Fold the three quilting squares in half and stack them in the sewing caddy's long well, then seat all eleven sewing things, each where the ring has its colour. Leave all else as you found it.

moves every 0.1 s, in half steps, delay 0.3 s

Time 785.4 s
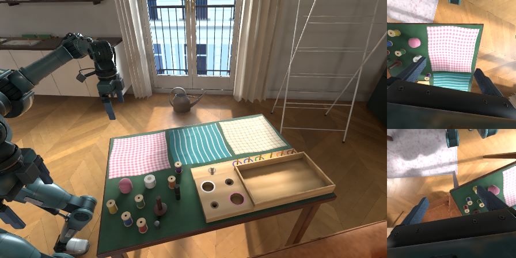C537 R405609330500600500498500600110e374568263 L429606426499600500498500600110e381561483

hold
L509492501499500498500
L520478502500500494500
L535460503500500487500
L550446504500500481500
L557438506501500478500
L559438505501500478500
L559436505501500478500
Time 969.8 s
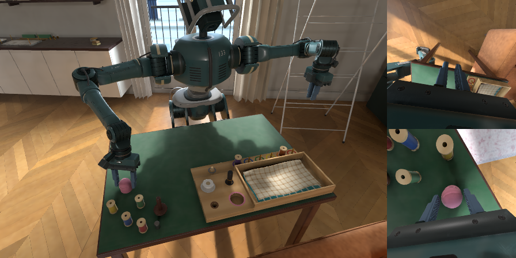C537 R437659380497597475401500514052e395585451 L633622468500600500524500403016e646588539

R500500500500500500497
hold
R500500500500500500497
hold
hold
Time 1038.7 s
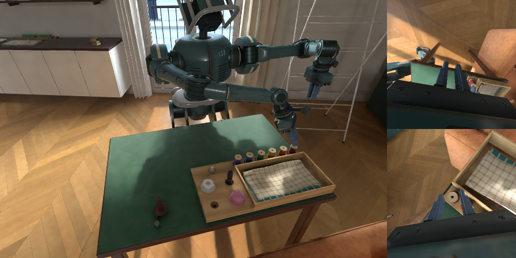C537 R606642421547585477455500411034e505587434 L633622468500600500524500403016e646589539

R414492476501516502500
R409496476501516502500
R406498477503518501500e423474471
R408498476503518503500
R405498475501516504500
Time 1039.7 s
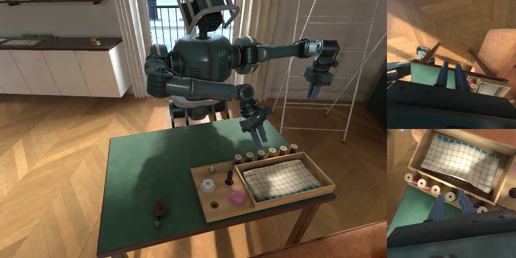C537 R563638410536587466432500427034e467576420 L633622468500600500524500403016e646589539

R409496469503520501500e430490507
R407496468501522502500
R407496468501522504500
R409496469503520503500
R409496469503520501500
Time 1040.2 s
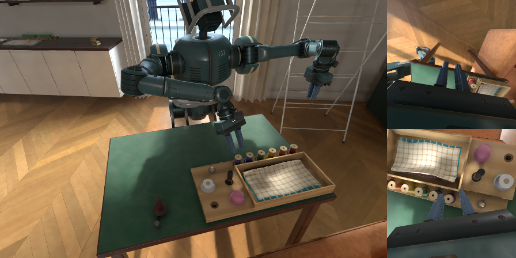C537 R537637401528588461419501442034e446573421 L633622468500600500524500403016e646588539

R411496469501520502500e436496524
R416496463501520502500
R425498458503518501500
R433500451503516501500
R442500448501514502500
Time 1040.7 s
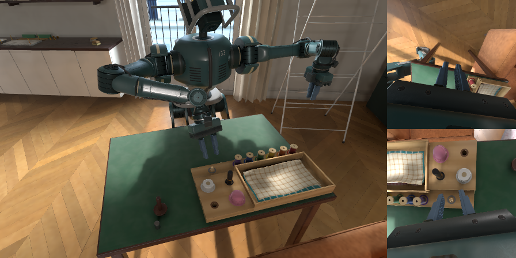C537 R512636392519589458409500459034e427573427 L633622468500600500524500403016e646589539

R445498445501512502500
R446498446501512502500
R443498445500514500500e484500510
R443500445500514500500e486498509
R443498445501514502500
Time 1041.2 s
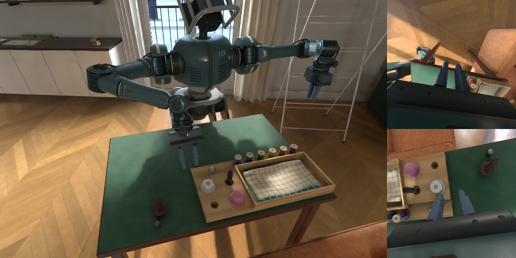C537 R495635378513590457404500472034e419576430 L633622468500600500524500403016e646589539

R445498445501514502500
R445500445500512500500
R449502450500512500500
R459508459500510500500
R472514474500508500500
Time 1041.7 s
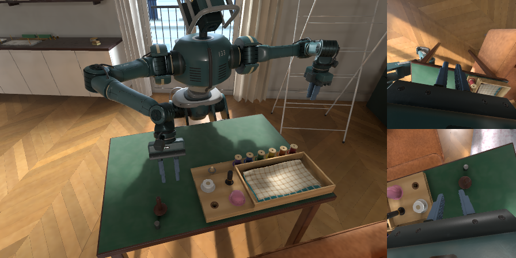C537 R480635363507590457401500485034e416577432 L633622468500600500524500403016e646589539

R485520488
R496520495
R499516498
R500510500
hold
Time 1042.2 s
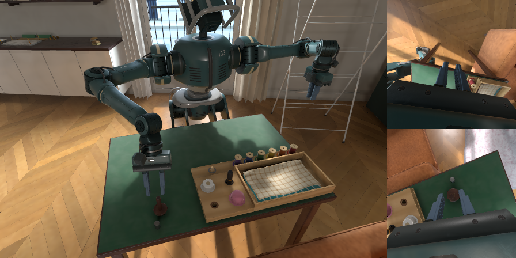C537 R472638355504590457400500491034e417579431 L633622468500600500524500403016e646589539

hold
hold
R503504501
R504510501
R507518502
R507522502
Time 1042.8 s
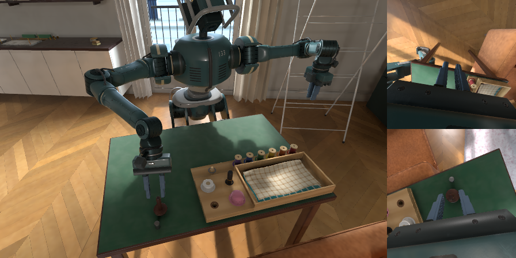C537 R472640355504590457400500491034e417580431 L633622468500600500524500403016e646589539

R504524501
R500522500
R500520500
R501518502
R500512500
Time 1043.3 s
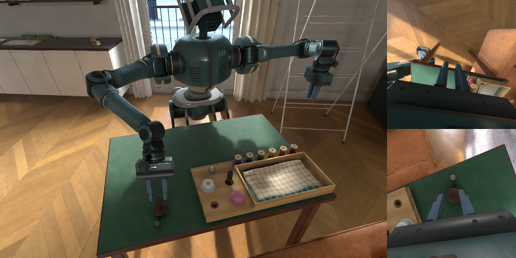C537 R473646355504590457400500491034e418582430 L633622468500600500524500403016e646589539

R500508500
hold
hold
hold
R500500500500500500495
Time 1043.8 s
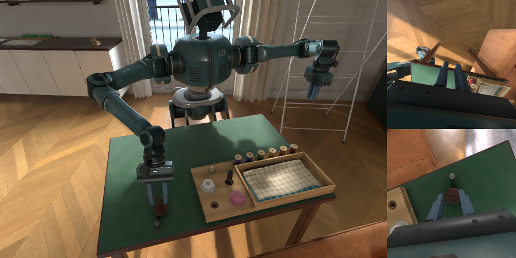C537 R473649355504590457400500491034e418583430 L633622468500600500524500403016e646589539

hold
R500500500500500500495
R500500500500500500495
hold
R500500500500500500495
hold
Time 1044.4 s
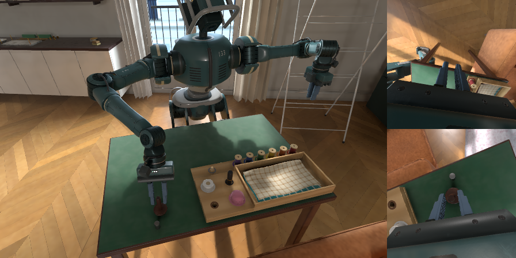C537 R473649355504590457400500491024e418583430 L633622468500600500524500403016e646589539

R500500500500500500495
hold
R500500500500500500495
hold
R500500500500500500496
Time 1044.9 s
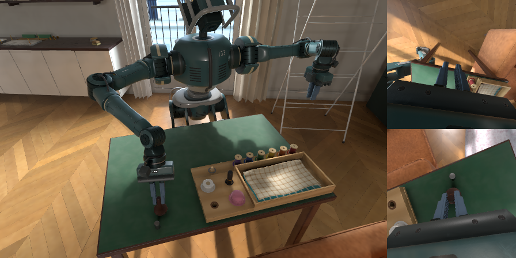C537 R473649355504590457400500491015e418583430 L633622468500600500524500403016e646589539

R500500500500500500505
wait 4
R500490500e502490499 L491498492503494503540
R500480500e499484503 L480494484504486505540
R500468500 L466492475505478509540
R501460502 L458490470506472511538
R508456504501500497500 L452490465506470513500
